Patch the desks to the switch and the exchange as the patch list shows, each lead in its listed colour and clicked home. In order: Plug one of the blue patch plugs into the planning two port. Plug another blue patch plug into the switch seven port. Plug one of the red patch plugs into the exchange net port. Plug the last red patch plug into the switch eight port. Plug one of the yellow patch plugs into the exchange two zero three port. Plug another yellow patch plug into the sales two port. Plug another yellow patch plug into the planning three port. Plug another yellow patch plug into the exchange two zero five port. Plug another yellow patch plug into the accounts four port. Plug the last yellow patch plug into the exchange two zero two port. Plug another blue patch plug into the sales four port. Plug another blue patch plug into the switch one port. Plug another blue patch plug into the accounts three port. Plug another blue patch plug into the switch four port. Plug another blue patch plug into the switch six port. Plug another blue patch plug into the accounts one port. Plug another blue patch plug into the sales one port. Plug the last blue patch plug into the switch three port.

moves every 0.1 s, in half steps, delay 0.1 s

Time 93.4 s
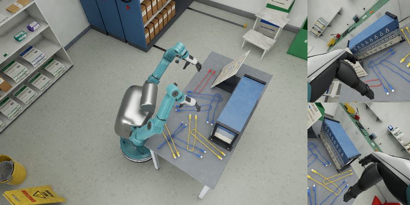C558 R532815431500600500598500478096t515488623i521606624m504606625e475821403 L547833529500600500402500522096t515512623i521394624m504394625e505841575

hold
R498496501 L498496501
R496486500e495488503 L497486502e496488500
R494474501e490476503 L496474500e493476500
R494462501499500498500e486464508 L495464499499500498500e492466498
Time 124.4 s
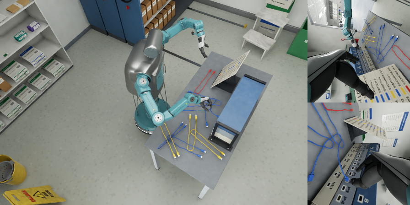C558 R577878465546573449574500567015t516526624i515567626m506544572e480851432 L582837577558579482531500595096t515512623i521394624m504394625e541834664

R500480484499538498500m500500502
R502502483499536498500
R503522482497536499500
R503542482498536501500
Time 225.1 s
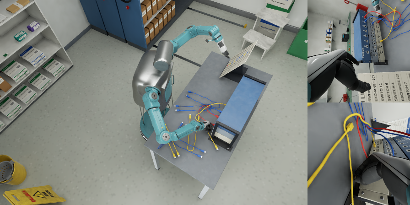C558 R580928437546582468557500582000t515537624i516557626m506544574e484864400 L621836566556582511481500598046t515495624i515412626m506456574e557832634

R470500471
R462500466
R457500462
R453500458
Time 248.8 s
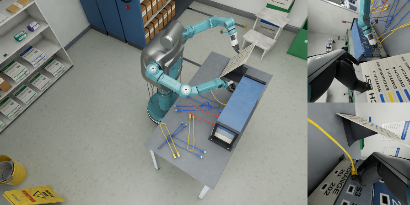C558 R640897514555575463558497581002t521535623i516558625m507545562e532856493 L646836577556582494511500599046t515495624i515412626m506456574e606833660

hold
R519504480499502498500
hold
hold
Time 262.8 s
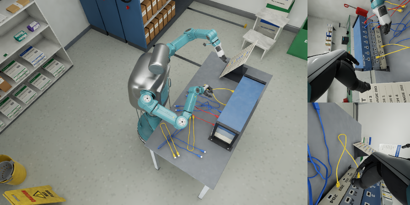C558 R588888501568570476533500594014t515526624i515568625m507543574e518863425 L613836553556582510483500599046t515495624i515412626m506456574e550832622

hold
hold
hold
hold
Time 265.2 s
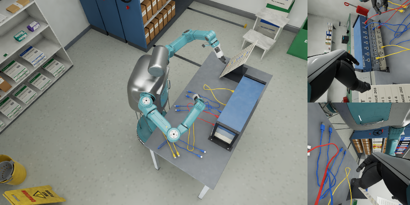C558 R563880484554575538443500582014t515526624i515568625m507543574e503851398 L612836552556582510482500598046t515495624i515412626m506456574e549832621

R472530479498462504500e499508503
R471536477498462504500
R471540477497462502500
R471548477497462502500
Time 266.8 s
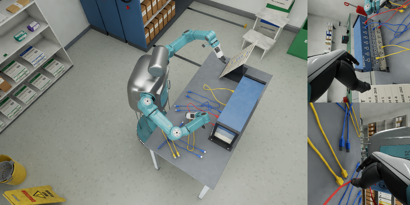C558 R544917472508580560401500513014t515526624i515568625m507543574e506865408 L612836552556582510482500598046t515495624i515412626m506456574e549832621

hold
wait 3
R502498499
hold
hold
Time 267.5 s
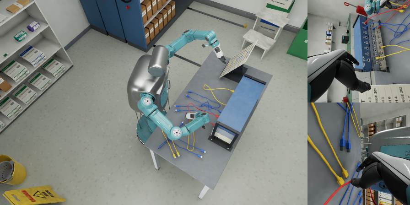C558 R544917472508580560401500513014t515526624i515568625m507543574e507864408 L612836552556582510482500598046t515495624i515412626m506456574e549832621

hold
R497512488503500501500
R498524476504502500500
R498530476
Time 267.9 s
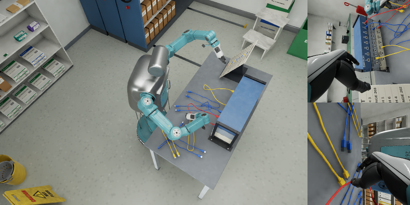C558 R544920469508579561401500514014t515526624i515568625m507543574e505866407 L612836552556582510482500598046t515495624i515412626m506456574e549832621

R498530485
R498528492
R500524496
R498522497e502502503
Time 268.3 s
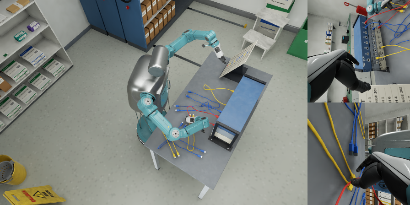C558 R544925467509578561401500514014t515526624i515568625m507543574e504868408 L612836552556582510482500598046t515495624i515412626m506456574e549832621

R498520497
hold
Rt506499501
R499510505
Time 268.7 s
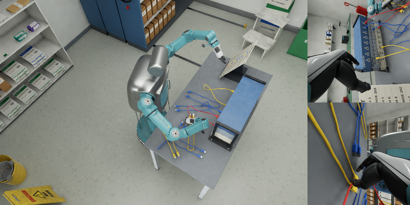C558 R544927466510578562401501514014t510527624i515568625m507543574e504868407 L612836552556582510482500598046t515495624i515412626m506456574e549832621

R500510507t509499501
R501508513
R501506518t509499500
R500504521
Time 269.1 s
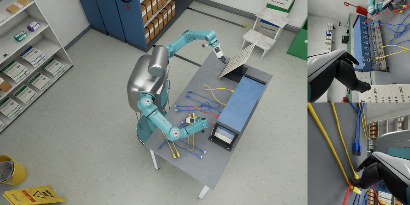C558 R544927468509578561401501514015t515526624i515568625m507543574e505868408 L612836552556582510482500598046t515495624i515412626m506456574e549832621

R501506522
R500508521t504501500
R500508516t503501501
Rt502501501
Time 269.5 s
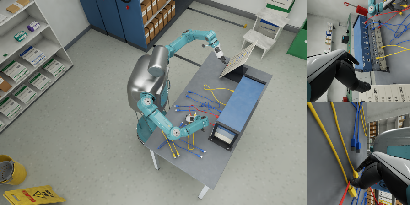C558 R545927471510579561401501515016t518525624i515568625m507543574e506868410 L612836552556582510482500598046t515495624i515412626m506456574e549832621

Rt501502501
Rt500502500
hold
hold
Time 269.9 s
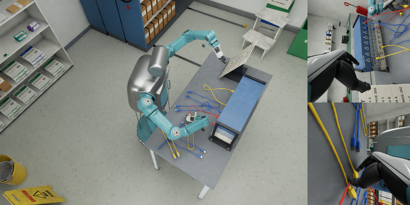C558 R545927471510579561401501515016t516525625i515568625m507543574e506868410 L612836552556582510482500598046t515495624i515412626m506456574e549832621

R497508506t501503499
Rt500503499
Rt499507499i500496500
R497506502t499501500
Ri500496500
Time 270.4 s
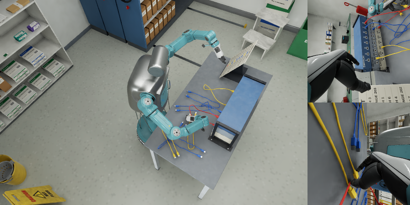C558 R545927471510579561401501515015t515525624i515566625m507543574e506869410 L612836552556582510482500598046t515495624i515412626m506456574e549832621

Ri500495500
R497506502
Ri500495500
Ri500495500
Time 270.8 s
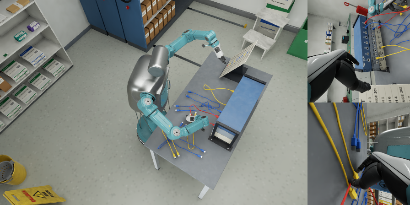C558 R545928471509578561401501514014t514524625i515562625m507543574e506869410 L612836552556582510482500598046t515495624i515412626m506456574e549832621

Ri501495500
Ri501494500
Ri501494500
Ri501494500
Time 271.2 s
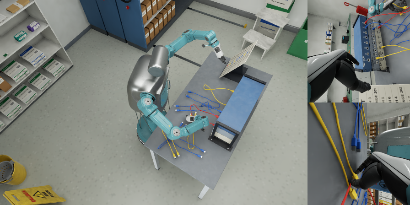C558 R545928471510578561401501514011t513524625i516556626m507543574e506869410 L612836552556582510482500598046t515495624i515412626m506456574e549832621

Ri501494499
Rt502509499i501493498
R499504503t503520495i503484493m500500497
Rt504529491i504476488
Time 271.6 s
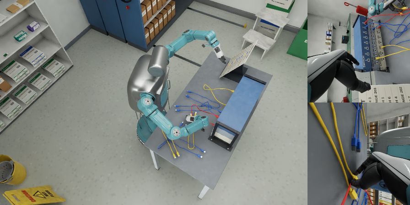C558 R545928471510578561401501514008t513524625i517551626m507544574e506869410 L612836552556582510482500598046t515495624i515412626m506456574e549832621

R498504501t503525493i502481491
R500506496t503513497i498493496m500500501
Rt504502500i498513501m500500502
Rt504499500i498515500m500500503
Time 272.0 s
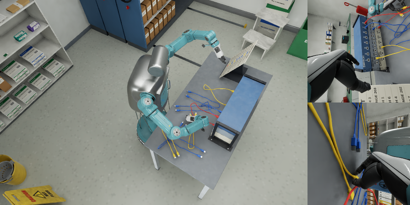C558 R545928471509578561401500514005t511527624i518551625m507543572e506869410 L612836552556582510482500598046t515495624i515412626m506456574e549832621

Rt504498500i497518500
Ri497514499
R500486500t501499500
R500462500i499500500
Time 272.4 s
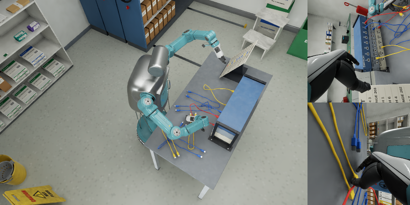C558 R544928471509579561401500514016t516526624i515570625m507544574e506869410 L612836552556582510482500598046t515495624i515412626m506456574e549832621

R500448500i500497500
R500448500i501496501
R500462500e504480491
hold
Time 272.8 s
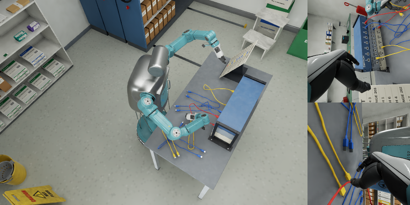C558 R544917471509579561401500514015t516526624i515569625m507543574e506865407 L612836552556582510482500598046t515495624i515412626m506456574e549832621

hold
R500500500
hold
hold
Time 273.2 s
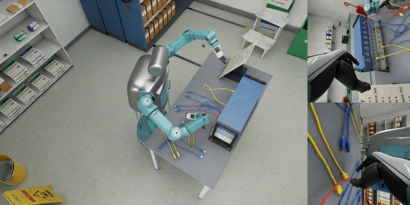C558 R544916471509579561401500514015t516526624i515568626m507543574e506864407 L612836552556582510482500598046t515495624i515412626m506456574e549832621

hold
hold
hold
R500472500
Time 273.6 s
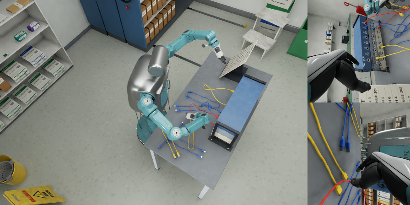C558 R544916471509579561401500514015t516526624i515568626m507543574e506864407 L612836552556582510482500598046t515495624i515412626m506456574e549832621

R501446502500498500500
R505440509500496500500
R508454514501492502500
R508500514503492501500
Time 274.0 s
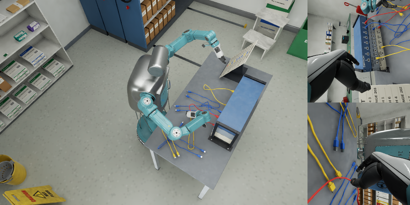C558 R545907472507579561401500512015t516526624i515568626m507543574e508860407 L612836552556582510482500598046t515495624i515412626m506456574e549832621

R505546509502494499500e511514519
R501564506500496500500
R501554502
R500532500
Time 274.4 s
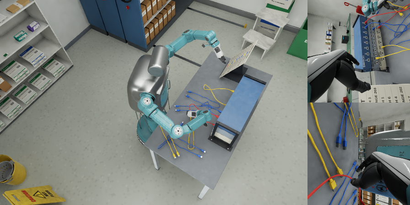C558 R546915474504578562400499508015t516526624i515568626m507543574e510864411 L612836552556582510482500598046t515495624i515412626m506456574e549832621

R500512500
R500502500
hold
R500504500
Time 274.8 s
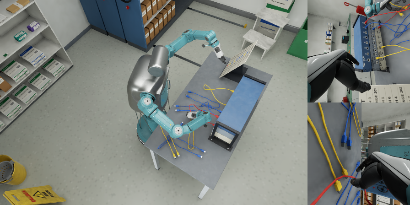C558 R546917474505578562400500508015t516526624i515568626m507543574e510865411 L612836552556582510482500598046t515495624i515412626m506456574e549832621

R500518500
R499534498
R499538498
R500534500
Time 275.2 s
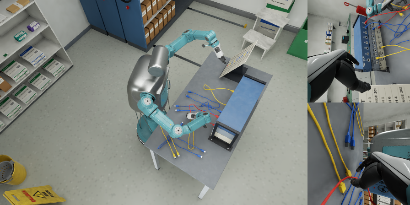C558 R546923474505578562400500508015t516526624i515568626m507543574e509867413 L612836552556582510482500598046t515495624i515412626m506456574e549832621

R500528500
R500522500
R500514500
Rt500500501
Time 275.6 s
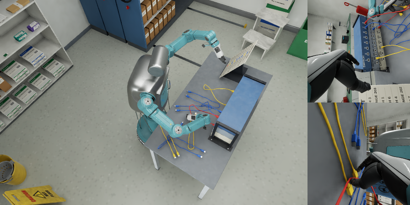C558 R546928474505578562400500508015t515526624i515568626m507543574e509869415 L612836552556582510482500598046t515495624i515412626m506456574e549832621

hold
hold
Rt500501500
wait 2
R497502502498498501500t500507500i500495500
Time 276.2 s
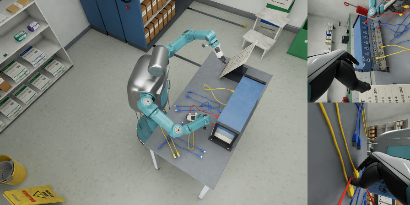C558 R546928474505578562400500508015t515526625i515568626m507543574e509869415 L612836552556582510482500598046t515495624i515412626m506456574e549832621

R492502502498494501500i500494500
Ri500494500
Rt501504499i501493500
Rt501506498i500497499
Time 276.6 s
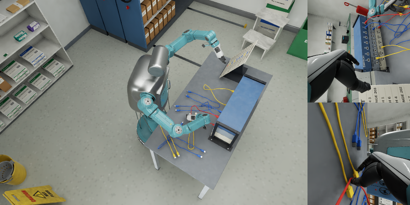C558 R545928474503579562400500506011t514528626i515563626m507543574e509869415 L612836552556582510482500598046t515495624i515412626m506456574e549832621

Rt502517496i502487496m500500498
Rt503527491i504478491m500500497
Rt504533487i505473487
Ri505475488m500500497
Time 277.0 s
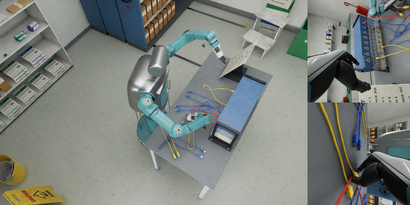C558 R545928474503579562400500505003t514533624i516557624m507544572e509869415 L612836552556582510482500598046t515495624i515412626m506456574e549832621

Rm500500497
Rt504529488m500500497
R498498501m500500497
R498482501m500500497
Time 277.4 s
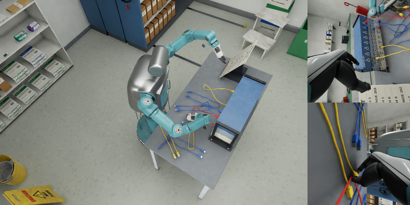C558 R545928474503579562400500505002t514533624i516557624m507544569e509869415 L612836552556582510482500598046t515495624i515412626m506456574e549832621

R498462501e504480486
R501444502t504526489i504478490m500500497
R502432499t503519494i503485495m500500497
R503420501500504500500t503514496i502489497
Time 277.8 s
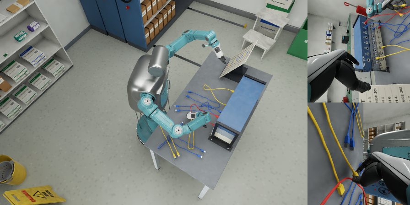C558 R545917474503579561400500506002t514534624i517558625m507544565e510864411 L612836552556582510482500598046t515495624i515412626m506456574e549832621

R505412501500506500500m500501498
R505402501m500501498e505456481
R501394502t502515495i502484494e508450482
R499390503t502514495i502485494e508450486
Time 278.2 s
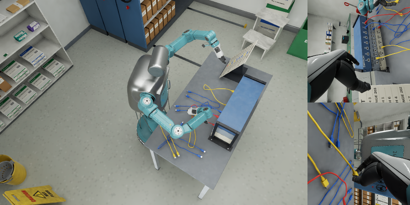C558 R546896474506579561400500509002t515535624i517560626m507545563e511855407 L612836552556582510482500598046t515495624i515412626m506456574e549832621

R498390504501502502500t502517494i502482493e506456490
R496392505501508502500t502520493i502480492e502454487
R491394505501514502500t503522491i503478490e496452481
R489398509500524500500t503525490i505475489e489452476
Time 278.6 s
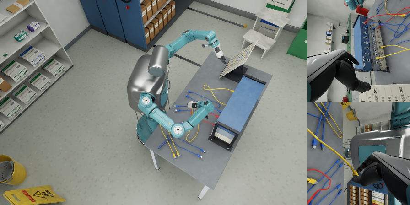C558 R545873475509579561401500514002t514535624i516559625m507545562e511845404 L612836552556582510482500598046t515495624i515412626m506456574e549832621

R486406512500532500500t503527488i505473487
R483424514501536502500
R483442514503538501500t504527488
R483460514502538499500
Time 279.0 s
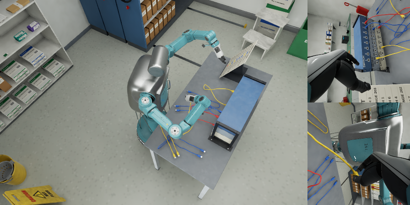C558 R542857478524579556408500539001t513536624i517559625m507545562e507838398 L612836552556582510482500598046t515495624i515412626m506456574e549832621

R481472515500538500500
R481484515501538502500t504523491i503475489e465482472
R481492515501538502500t504516495i502482493
R483498514500538500500t503513496i501486495
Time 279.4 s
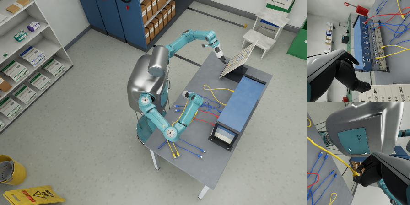C558 R539852481539579547423500563001t513536624i518559626m507545562e500834393 L612836552556582510482500598046t515495624i515412626m506456574e549832621

R486502515500538500500t504516495i501483493
R487506514502536499500t503514496i501486495
R490508510502536499500
R492510509501538502500t503513496i502488496
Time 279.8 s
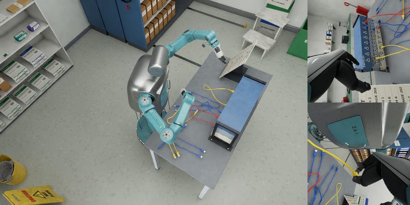C558 R536854483550579535443500582003t513535624i516559625m507545562e494832389 L612836552556582510482500598046t515495624i515412626m506456574e549832621

R495514507501538502500e481476490
R497516506500538500500
R500518507500538500500t502515495i501486495
R503522505500538500500
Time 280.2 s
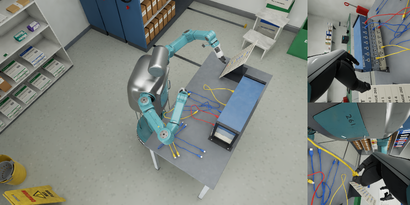C558 R536857484558579519468500595002t514535624i517559626m507545562e491827388 L612836552556582510482500598046t515495624i515412626m506456574e549832621

R505526501501538502500t503517494i502483493
R507524500501534502500t502513496i502487496
R505514501500520500500t503516494i503484494
Rt502514495i502486495
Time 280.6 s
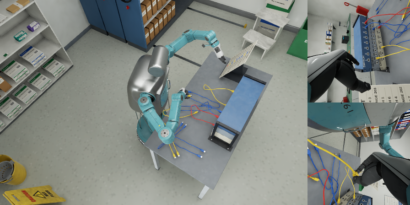C558 R537861484560579506490500600002t513535624i516559626m507545562e493827389 L612836552556582510482500598046t515495624i515412626m506456574e549832621

Rt502513496i502487495
hold
R502500499
hold
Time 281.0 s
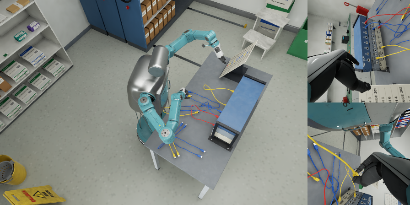C558 R537861484561579506490500600003t513535624i516559625m507545562e493827389 L612836552556582510482500598046t515495624i515412626m506456574e549832621

hold
hold
hold
hold
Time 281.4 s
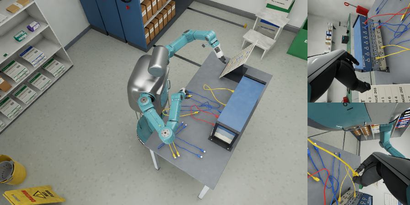C558 R538861484561579506490500600003t513535624i516559625m507545562e493827389 L612836552556582510482500598046t515495624i515412626m506456574e549832621

hold
hold
hold
hold
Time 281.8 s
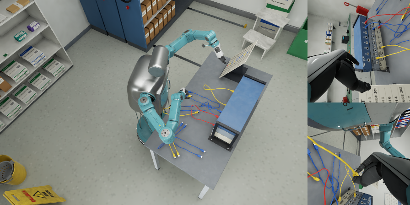C558 R538861484561579506490500600003t513535624i516559625m507545562e493827389 L612836552556582510482500598046t515495624i515412626m506456574e549832621

hold
hold
hold
hold
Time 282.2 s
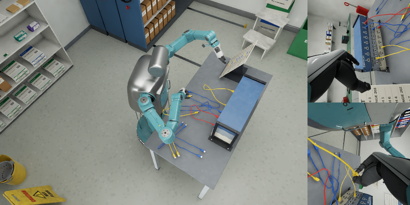C558 R538861484561579506490500600003t513535624i516559625m507545562e493827389 L612836552556582510482500598046t515495624i515412626m506456574e549832621

hold
hold
Rt501513496
hold
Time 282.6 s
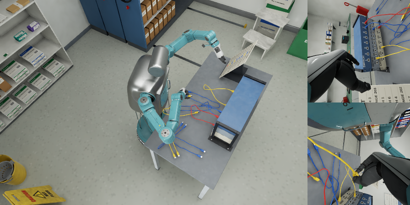C558 R538861484561579506490500600003t513535624i516559625m507545562e493827389 L612836552556582510482500598046t515495624i515412626m506456574e549832621

hold
hold
hold
hold
hold
